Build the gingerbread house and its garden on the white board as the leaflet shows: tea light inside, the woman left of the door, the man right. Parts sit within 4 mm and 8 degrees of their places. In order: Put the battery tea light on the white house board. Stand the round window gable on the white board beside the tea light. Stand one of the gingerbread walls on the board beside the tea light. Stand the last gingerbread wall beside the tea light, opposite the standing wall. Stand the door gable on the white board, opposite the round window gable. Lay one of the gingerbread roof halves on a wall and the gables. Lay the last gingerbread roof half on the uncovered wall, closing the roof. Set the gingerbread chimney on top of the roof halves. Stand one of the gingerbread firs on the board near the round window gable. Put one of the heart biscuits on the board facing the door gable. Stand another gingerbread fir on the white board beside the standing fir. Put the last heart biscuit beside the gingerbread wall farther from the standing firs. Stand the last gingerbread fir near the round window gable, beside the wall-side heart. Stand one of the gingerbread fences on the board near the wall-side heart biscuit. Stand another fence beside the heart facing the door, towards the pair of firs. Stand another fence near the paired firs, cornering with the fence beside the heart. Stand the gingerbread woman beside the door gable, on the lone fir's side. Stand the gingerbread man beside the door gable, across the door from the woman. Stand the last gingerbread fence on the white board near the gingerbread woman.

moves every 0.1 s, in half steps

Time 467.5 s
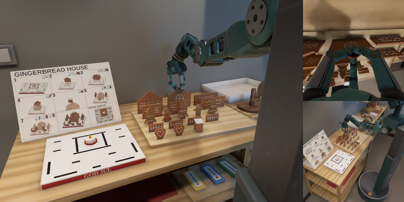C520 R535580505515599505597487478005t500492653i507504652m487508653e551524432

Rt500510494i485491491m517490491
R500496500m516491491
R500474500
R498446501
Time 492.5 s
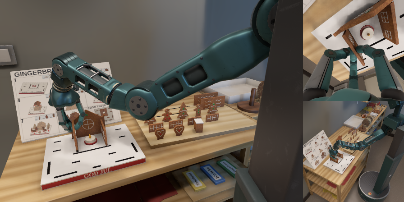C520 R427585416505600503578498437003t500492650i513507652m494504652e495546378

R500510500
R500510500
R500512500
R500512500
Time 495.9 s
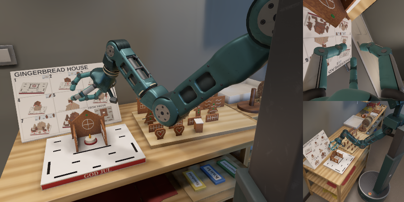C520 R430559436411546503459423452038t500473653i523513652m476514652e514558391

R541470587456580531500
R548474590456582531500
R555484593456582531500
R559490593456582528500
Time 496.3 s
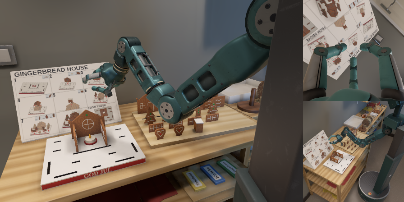C520 R440553456417534544466406506038t500473653i523513652m476514652e518558395

R565498591456582528500
R570504591456584528500
R572510587454584529500
R576516582453584527500
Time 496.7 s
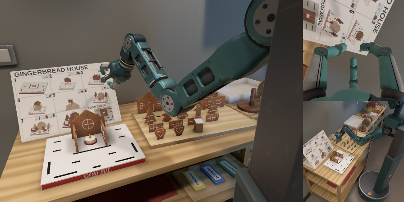C520 R455554477447540575502413549038t500473653i523513652m476514652e520554401

R578522574455582526500
R580524566455584526500
R578528555454584525500
R576528544454584525500
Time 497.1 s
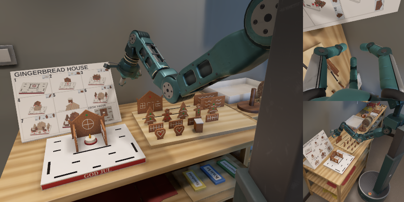C520 R472560492487561578552437558038t500473653i523513652m476514652e521547410

R571528533454584525500
R567528524455584526500
R561526511454582525500
R555522501454582525500
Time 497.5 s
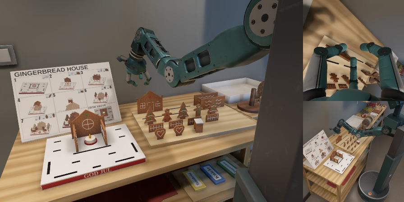C520 R488567497515585551589466530038t500473653i523513652m476514652e524536419

R545518493454580525500
R536516486456576523500
R525514487466560517500
R515514490479540511500
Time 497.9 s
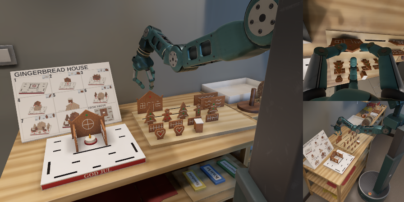C520 R496571494519598512597483485038t500473653i523513652m476514652e528526425

R506510494490520506500
R501504497497506502500
hold
hold
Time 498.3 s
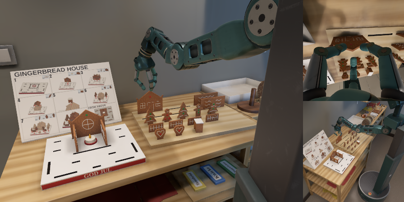C520 R496572493517598505596485477038t500473653i523513652m476514652e529525426

R500516500t500502500i499499500m501499500
R500532500t500505500i496498500m504498500
R502540499t500505500
R500536500t500505500i496498500m504498500
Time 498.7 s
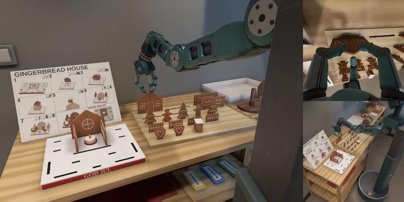C520 R497578493517598505596485478031t500477653i521512652m479512652e529527425

R500522500500500500500t500505500i496498500m504498500
Rt500505500i496498500m504498500
Rt500505500i496498500m504498500
Rt500505500i496498500m504498500
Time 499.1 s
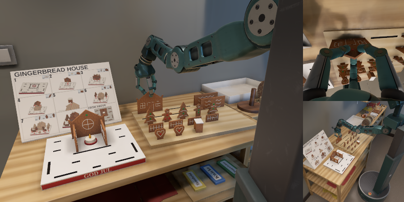C520 R497580493517598505596485478020t500483653i516510652m483510652e529528425

Rt500505500i496498500m504498500
Rt500505500i496498500m504498500
Rt500505500i496497500m504498500
Rt500506500i496497500m501500500
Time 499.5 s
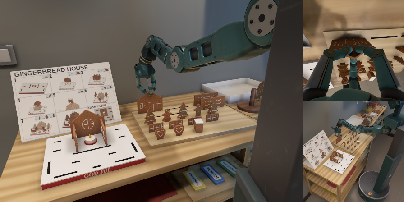C520 R496580493517598505596485478011t500488653i512507653m487508653e529528425

Rt500506500i495497500
Rt500506499i495497500
Rt500505499i495497500
Rt500504498i497498498m504498498
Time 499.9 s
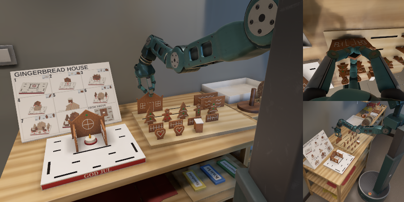C520 R496580493517598505596485478006t500492654i508504654m485509653e529528425

Rt500508496i493496495m510494495
Rt500512493i488493491m514492492
Rt500512493i487492491m516491491
Rt500506495i493496494m511494494
Rt500494499i504502499m502499498
Rt500486500i511506501m496503500
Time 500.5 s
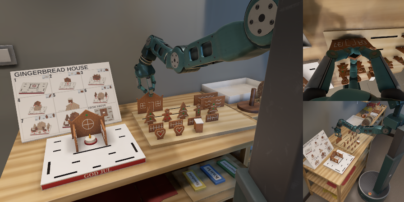C520 R497581493517598505596485478005t500492652i507504651m487508652e529528425

Rt500485500i512507501m495503500
Rt500489501i511506502m495503501
Rt500496500i505503500m497502500
Rt500500501i501501500m499501500
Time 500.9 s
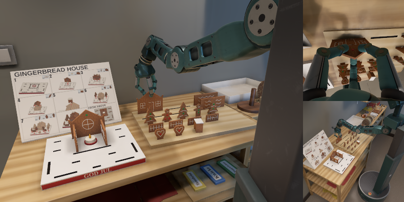C520 R497580493517598505596485478028t500477652i519511652m481511653e529528425

Rt500501500
hold
hold
R500482500
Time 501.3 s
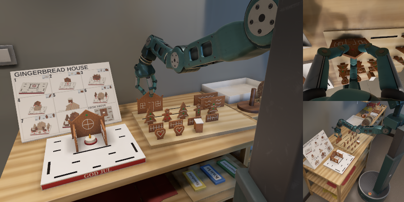C520 R497580493517598505596485478027t500479652i519511652m481511652e529528425

R500464500
R500454500
R500458500
R500474500
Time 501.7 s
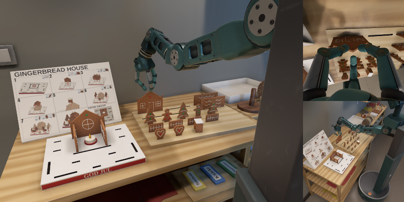C520 R496572493517598505596485478027t500479652i519511652m481511652e529525426

hold
hold
R500518500t500503500i498499500m502499500
R502536499t500505500i496498500m504498500
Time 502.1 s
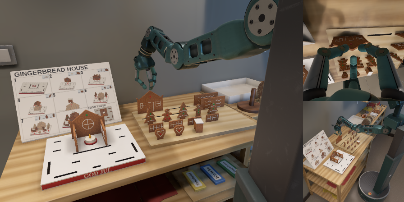C520 R496572493517598505596485478026t500479652i519511652m481511652e529525426

R502546499t500505500
R500542500t500505500i496498500m504498500
R500526500t500505500i496498500m504498500
Rt500505500i496498500m504498500
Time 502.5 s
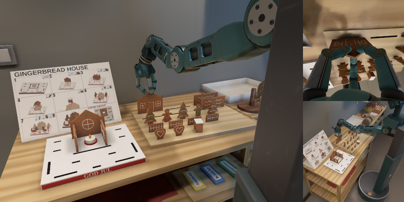C520 R497580493517598505596485478015t500486653i514508652m486508652e529528425

Rt500505500i496498500m504498500
Rt500505500i496498500m500500499
Rt500506499i496498500m500500499
Rt500507499i496497500
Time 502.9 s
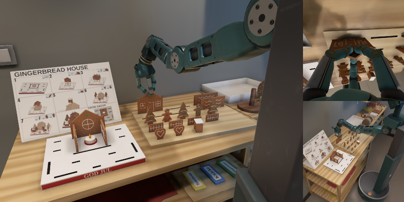C520 R497580493517598505596485478009t500490653i510506652m486508653e529528425

Ri496497500
Ri495497500m501499500
Rt500503498i497498498m504498498
Rt500507496i492496495m509495496
Rt500509495i491495493m511493494
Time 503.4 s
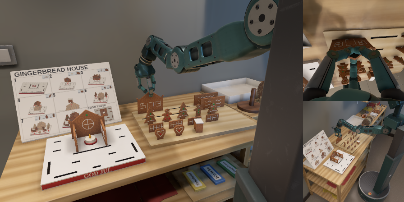C520 R497581493517598505596485478004t500493653i507504652m486508653e529528425

Rt500503497i495497496m507496496
Rt500493499i505503499m500500499
Rt500486500i511506500m496502500
Rt500486500i512507501m495503500
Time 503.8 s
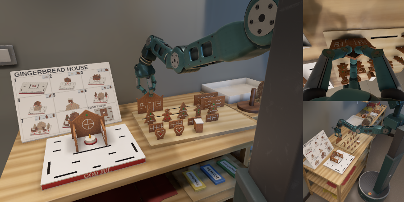C520 R497581493517598505596485478016t500484652i513507651m484509652e529528425

hold
Rt500497500
Ri501500500
hold
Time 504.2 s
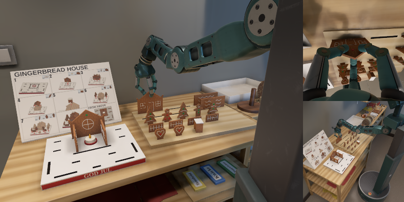C520 R497580493517598505596485478027t500478652i519511652m481511652e529528425

hold
R500478500m501500500
R500458500
R500448500
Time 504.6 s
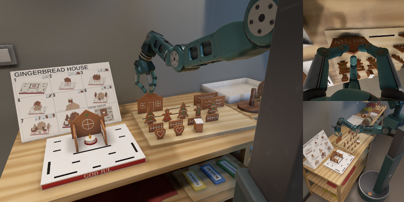C520 R497575493517598505596485478027t500478652i519511652m481511652e529527425

R502454499
R502470499
hold
hold
hold
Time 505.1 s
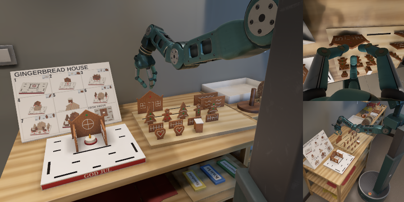C520 R497570493517598505596485478027t500478652i519511652m482511652e529525426

R498522501t500504500i496498500m504498500
R498542501498500501500
R500552500t500504500i496498500
R501546502t500504500i496498500m504498500
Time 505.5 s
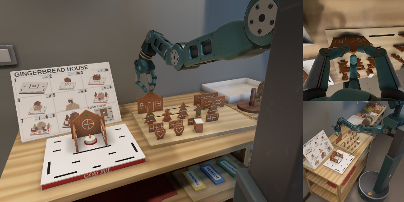C520 R497577493517599504596485478019t500482652i516509652m485509652e529526426

R502530499t500504500i496498500m504498500
R500510500t500504500i496498500m504498500
Rt500505500i496497500m504498500
Rt500499500i495497500m499500500
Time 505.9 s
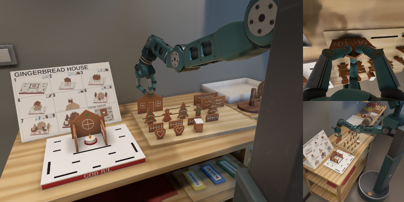C520 R497581493516599504596485478011t500486653i512507653m487507653e529527426

Rt500499500i495497500
Ri494497499m500500499
Rt500501500m502499499
Rt500505498i494496496m507496497
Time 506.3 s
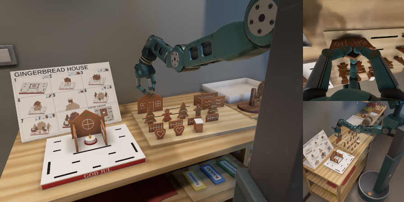C520 R497581493516599504596485478010t500486653i508505654m486508653e529527426

Rt500509496i489494493m512493494
Rt500510495i486492490m516491491
R500496500
R500474500
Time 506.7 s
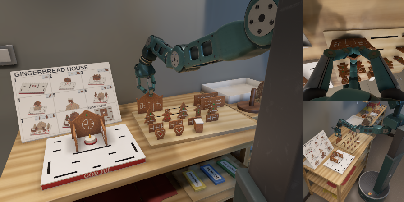C520 R497581493516599504596485478004t500491650i506504652m487507652e529527426

R497450495500498500500
R480444472493488504500
R460450445486478509500i488493492
R446456418482466509500
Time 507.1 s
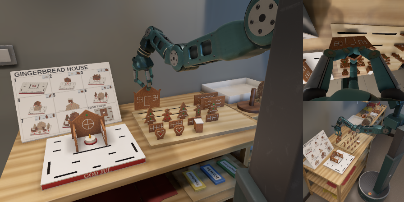C520 R492570487513599501598487486004t500492650i506504652m487507652e528527425

R438460399479460511500
R434462393479464508500
R433464391483472506500
R431464392484484505500
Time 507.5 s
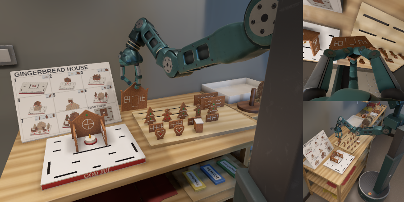C520 R479562465508599491599493513004t500492650i506504652m487507652e521531420

R430466390485498502500
R429468391487508501500
R430474390490516499500
R434478388499524498500
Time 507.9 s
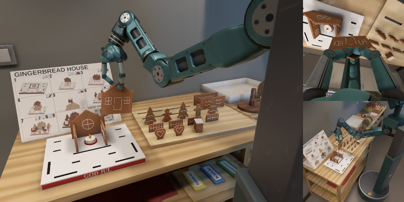C520 R464555441506598483599495510004t500492650i506504652m487507652e512536411

R440486387506530498500
R444498389514532496500
R444510393518530491500
R445522407516516485500
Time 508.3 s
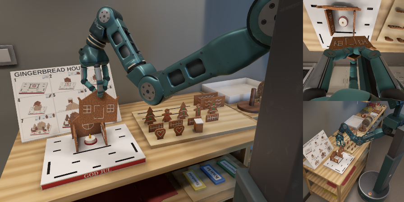C520 R452554417506599491599493487004t500492650i506504652m487507652e502544394

R450534430512502481500
R464558466510496482500
R481576496507496488500
R494570506504498495500
